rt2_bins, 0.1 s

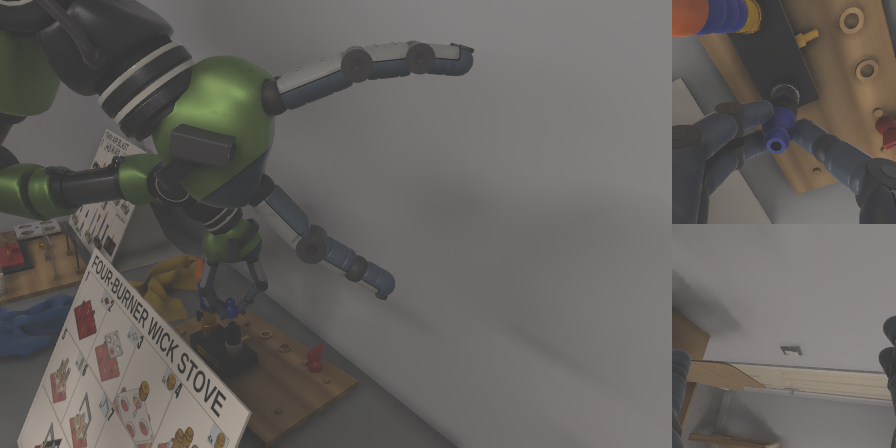R 651 -272 471, 97 -8 -24, 24 -2 97, 126, tips 0 -75 146, 12 74 147, -12 74 147. L 466 156 127, -7 -2 -100, 99 15 -7, 12, tips 0 14 144, 12 -16 147, -12 -15 146. Base. Camera 589 -571 562, 6 93 -37, 100 -6 0

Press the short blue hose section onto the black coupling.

0 128 128 128 128 128 128 0 128 128 128 128 128 128 128 128 128 128 128 128 128 128 128 255 128 128 128 128 128 128 128 128 128 128 128 128
